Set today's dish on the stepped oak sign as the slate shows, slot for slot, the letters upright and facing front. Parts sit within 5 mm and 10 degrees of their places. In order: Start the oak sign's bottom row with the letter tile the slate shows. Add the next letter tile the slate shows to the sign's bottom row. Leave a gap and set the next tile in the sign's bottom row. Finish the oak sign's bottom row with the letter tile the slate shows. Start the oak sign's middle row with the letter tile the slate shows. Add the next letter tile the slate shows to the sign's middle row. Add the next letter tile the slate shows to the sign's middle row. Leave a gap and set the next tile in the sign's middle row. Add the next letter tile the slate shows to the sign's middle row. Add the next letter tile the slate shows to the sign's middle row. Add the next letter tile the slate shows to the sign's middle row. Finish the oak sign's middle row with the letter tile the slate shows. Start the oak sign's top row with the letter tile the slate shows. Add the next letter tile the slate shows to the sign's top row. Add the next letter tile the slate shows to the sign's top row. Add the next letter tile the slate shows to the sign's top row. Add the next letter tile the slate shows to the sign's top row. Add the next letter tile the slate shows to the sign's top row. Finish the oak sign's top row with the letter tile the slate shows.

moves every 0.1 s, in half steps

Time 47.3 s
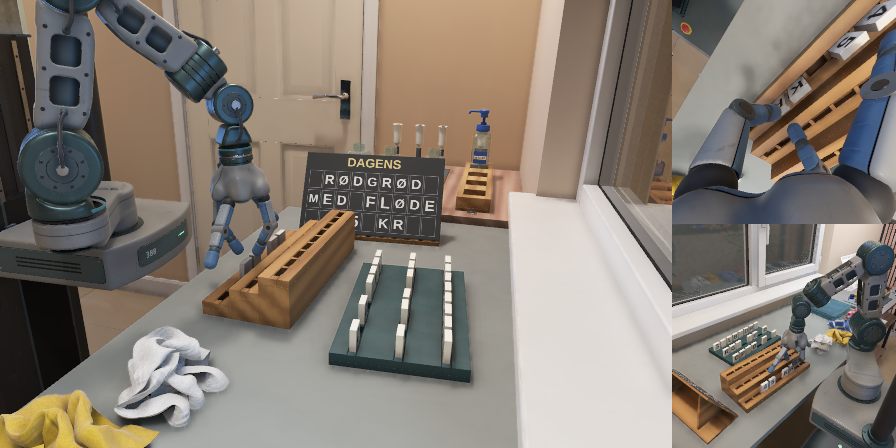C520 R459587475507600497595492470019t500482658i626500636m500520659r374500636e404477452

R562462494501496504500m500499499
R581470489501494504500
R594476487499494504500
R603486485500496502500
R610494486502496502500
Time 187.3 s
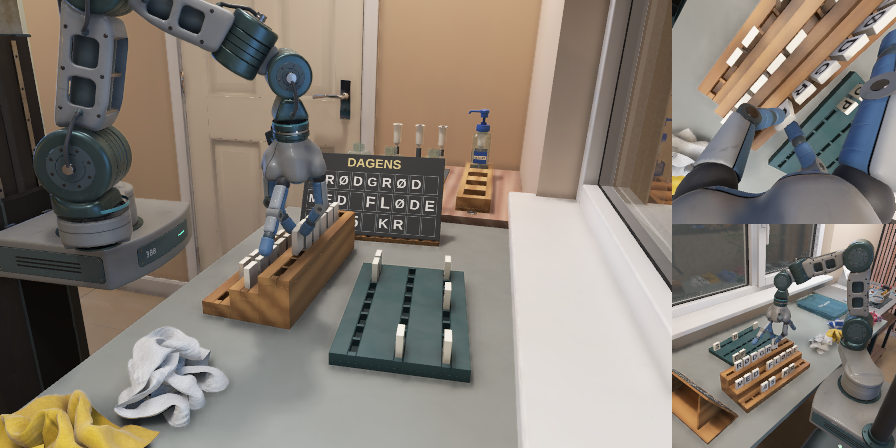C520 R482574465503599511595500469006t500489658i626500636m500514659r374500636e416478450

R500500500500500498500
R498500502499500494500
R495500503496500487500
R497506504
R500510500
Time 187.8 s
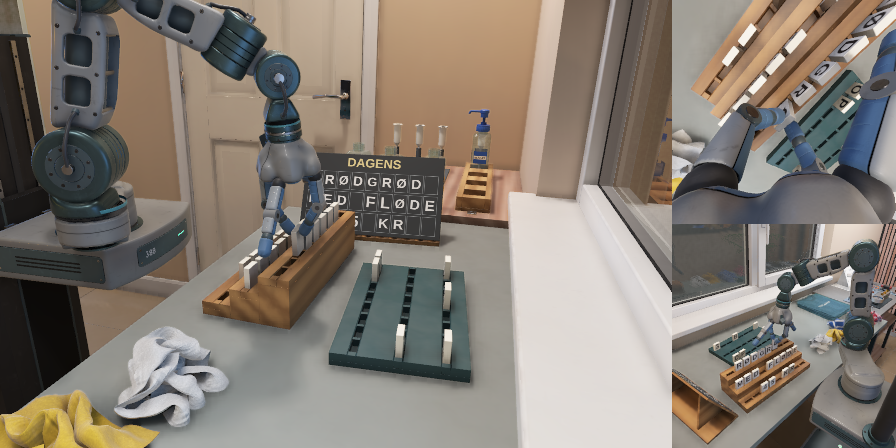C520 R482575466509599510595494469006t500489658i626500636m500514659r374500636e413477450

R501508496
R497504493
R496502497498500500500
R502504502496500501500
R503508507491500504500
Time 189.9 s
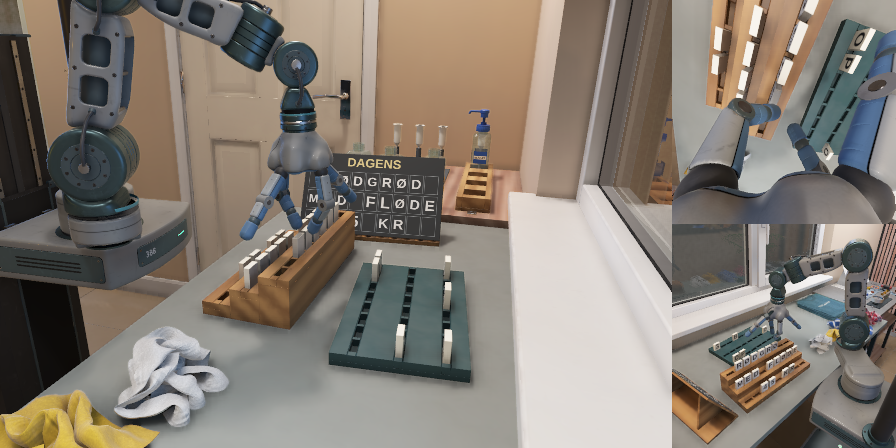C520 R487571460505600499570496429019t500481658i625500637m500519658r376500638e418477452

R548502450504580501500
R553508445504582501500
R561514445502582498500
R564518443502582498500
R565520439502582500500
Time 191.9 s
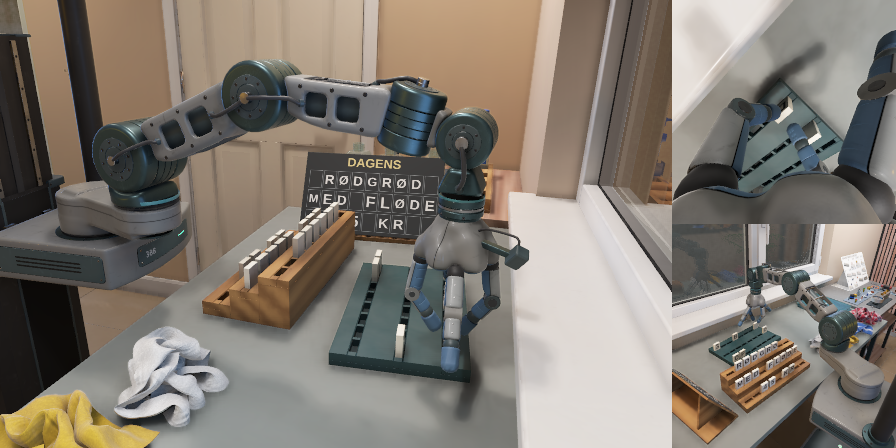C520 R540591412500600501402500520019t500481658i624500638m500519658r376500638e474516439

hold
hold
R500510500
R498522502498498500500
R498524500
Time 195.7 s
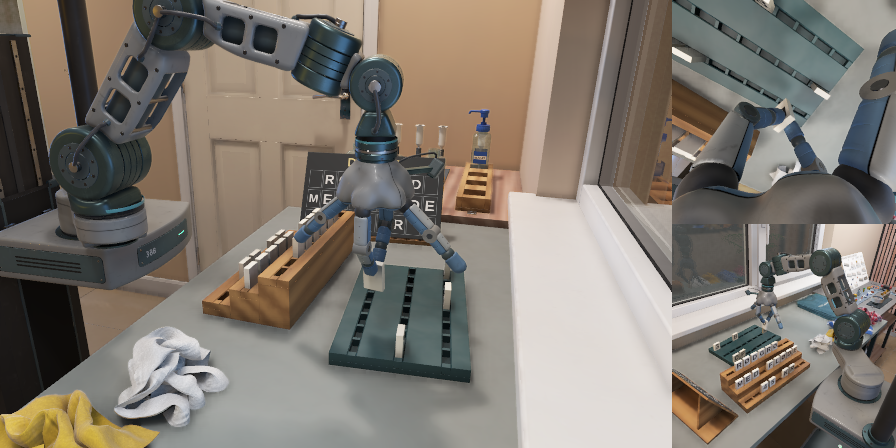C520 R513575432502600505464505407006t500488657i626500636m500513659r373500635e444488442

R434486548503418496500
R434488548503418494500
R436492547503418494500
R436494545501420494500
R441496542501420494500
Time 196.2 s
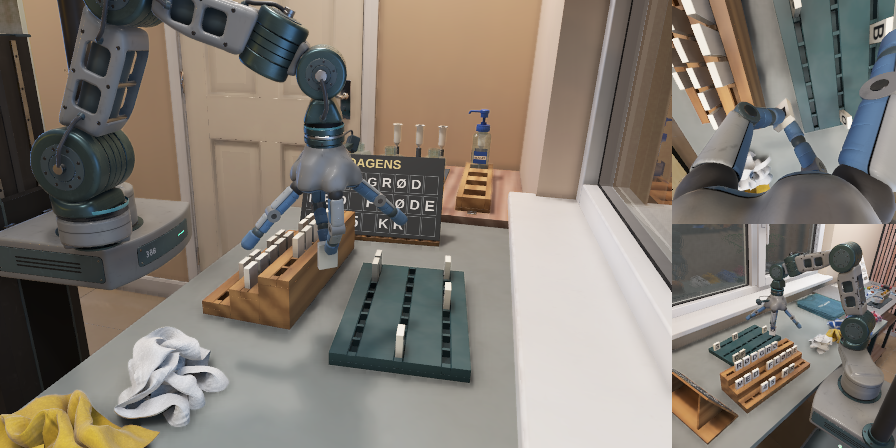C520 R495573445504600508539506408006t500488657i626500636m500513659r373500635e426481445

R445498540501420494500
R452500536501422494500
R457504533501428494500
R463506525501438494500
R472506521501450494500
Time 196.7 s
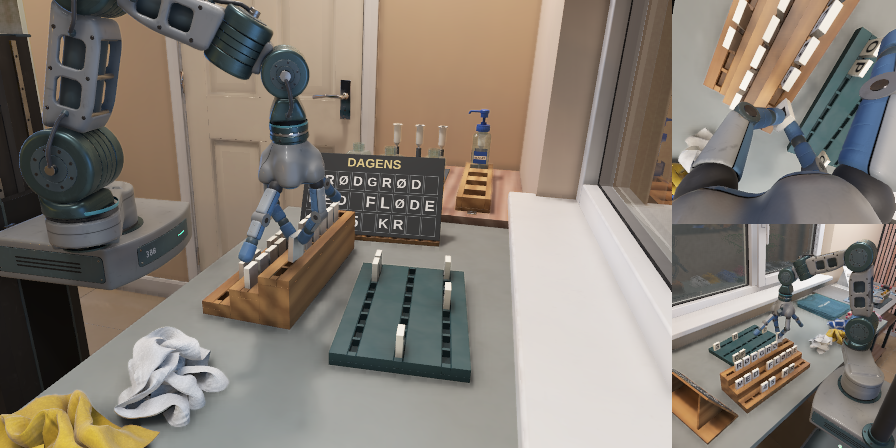C520 R482573454504599511588501453006t500488657i626500636m500513659r373500635e414478446

R481504513501468496500
R490504508500482500500
hold
hold
hold
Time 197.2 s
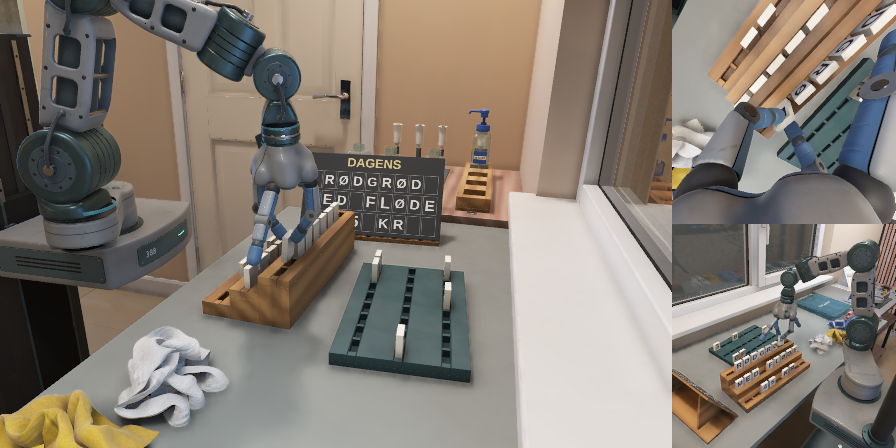C520 R479574456503599511595500469006t500488657i626500636m500513659r373500635e412478446

R498502500499500494500
R498502500496500487500
R496502499497502483500
R496504501497502485500
R498506500498502491500
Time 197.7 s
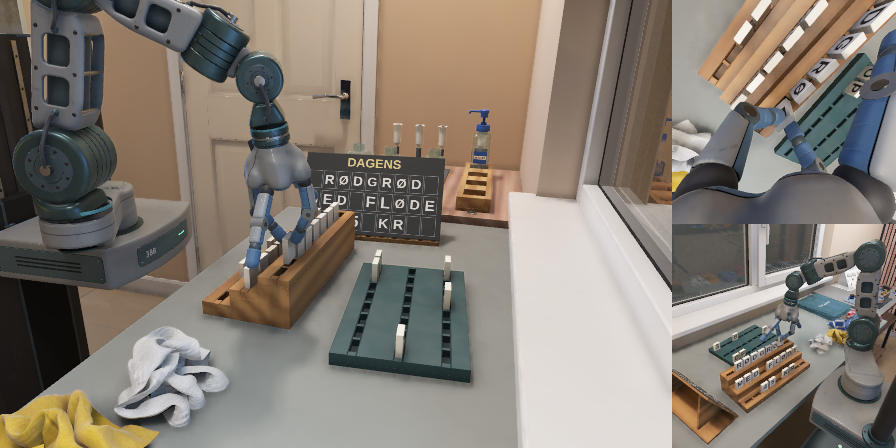C520 R479575456514599509594490468006t500488657i626500636m500513659r373500635e406477447

R500508500
R501508496
R499504496
R498504498498500500500
R500506502496500501500
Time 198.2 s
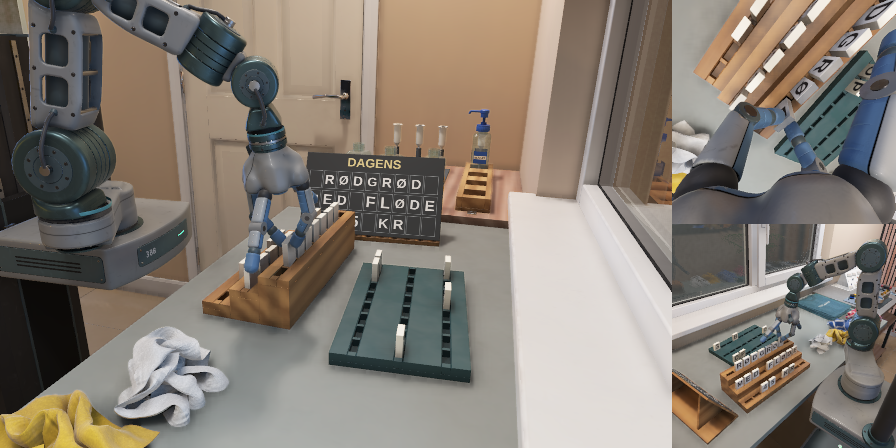C520 R479576455515598508594488468006t500488657i626500636m500513659r373500635e406477447

R501508506491500502500
R502510509487500504500
R504510509485500505500
R502508509487500504500
hold
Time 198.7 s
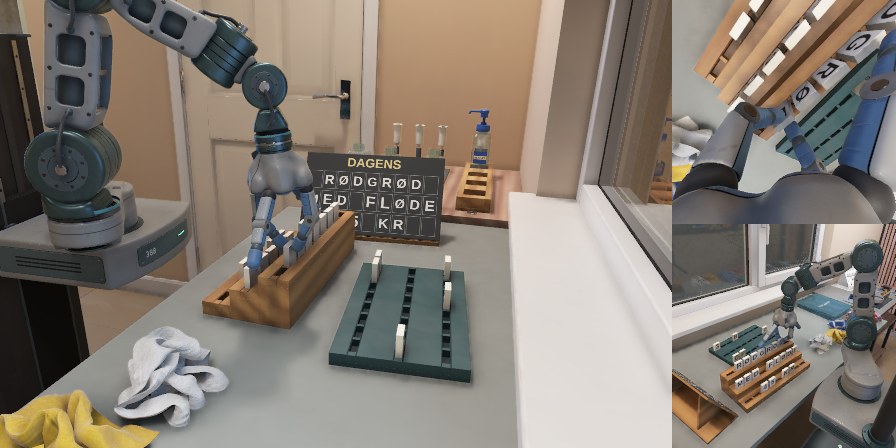C520 R479579457512599499594488469006t500488657i626500636m500513659r373500635e410477449

hold
hold
hold
Rt500500501m500498499
R498500502m500499499
R498492502t500499500m500501500
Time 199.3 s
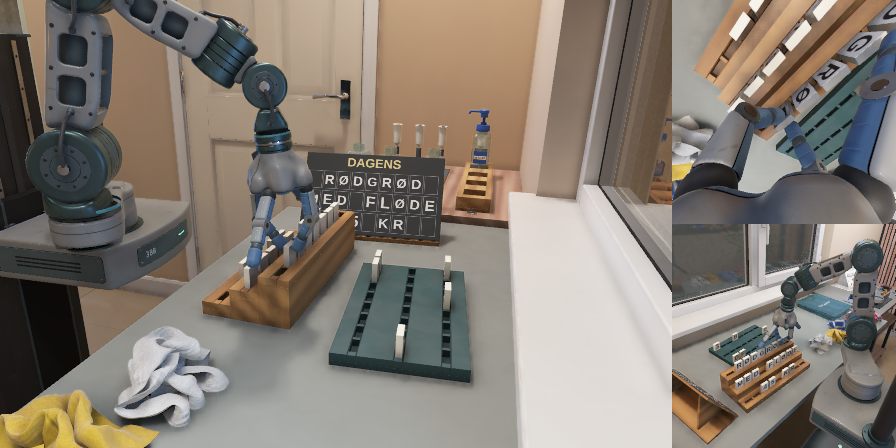C520 R479579457512599498594488469008t500488657i626500636m500515659r373500635e410477449

R498482500t500497499m500502500
R500472500t500495499m500504499
R498462500500500502500t500483500i499500501m500516498r501500501
R485446493501500506500t500486501i498500502m500514499r502500502
R470430484502500511500t500490501m500510499
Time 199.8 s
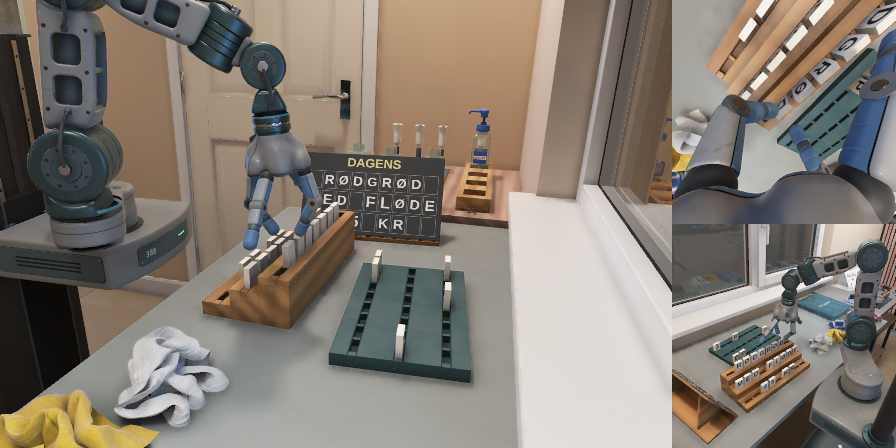C520 R478570457510599498595489469034t500474657i626500636m500527658r374500636e405476449

R459426478504500513500
R457430478503500515500r501500501
R468448484502500513500
R480468488500500508500
R491486494
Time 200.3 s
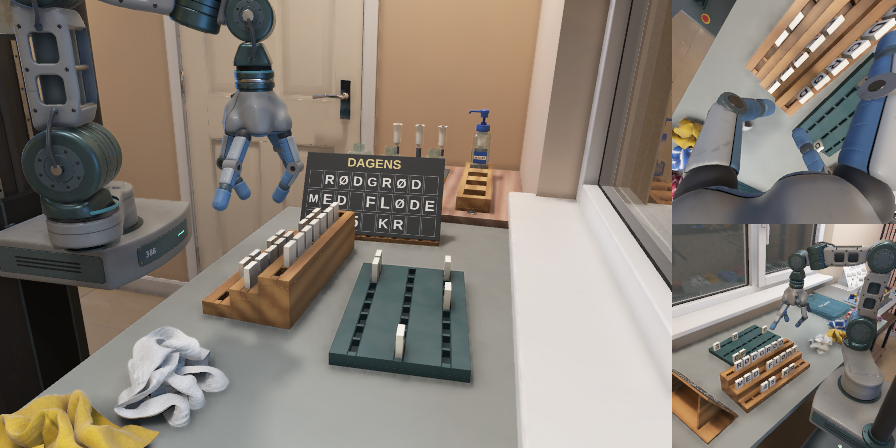C520 R469554452501600500595499469040t500471658i624500638m500530658r376500638e397476447

hold
hold
hold
hold
hold
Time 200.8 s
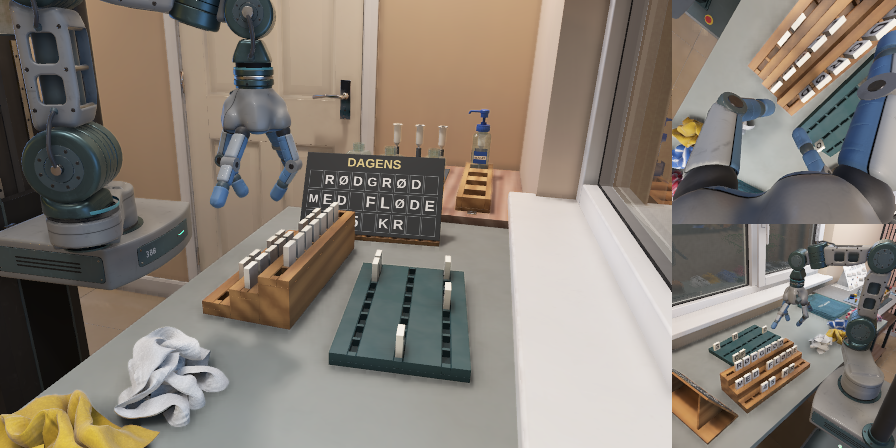C520 R468554451500600500595500469040t500471658i624500638m500530658r376500638e397476447

hold
hold
hold
hold
hold
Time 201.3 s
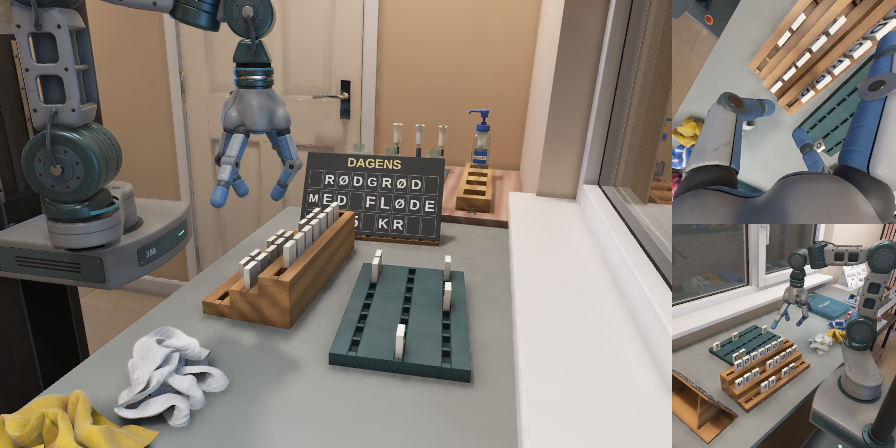C520 R468554451500600500595500469040t500471658i624500638m500530658r376500638e397476447

hold
hold
hold
hold
hold
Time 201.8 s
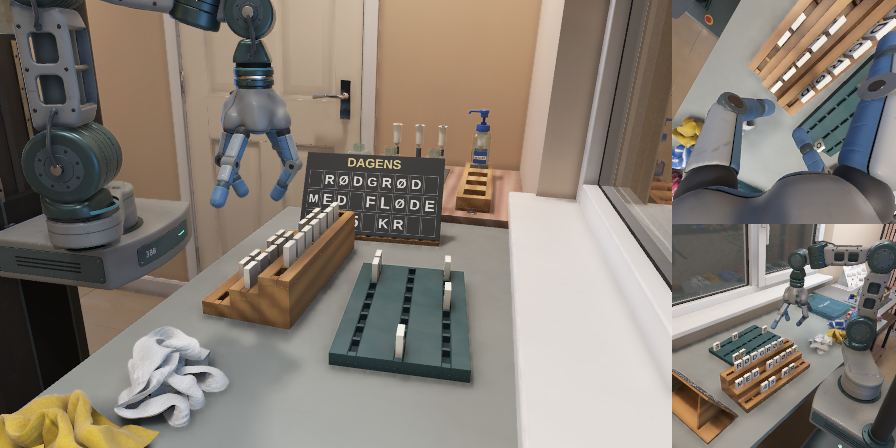C520 R468554451500600500595500469040t500471658i624500638m500530658r376500638e397476447

done
